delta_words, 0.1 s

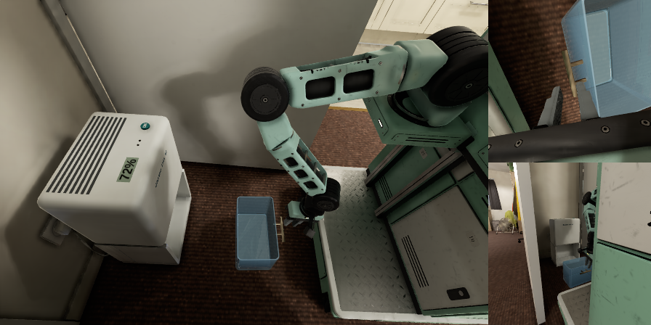R 215 771 306, -24 97 0, -97 -24 -2, 23. Camera 968, 5 80 59, 100 -6 0

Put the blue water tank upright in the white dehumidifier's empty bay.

R left 2 down 8
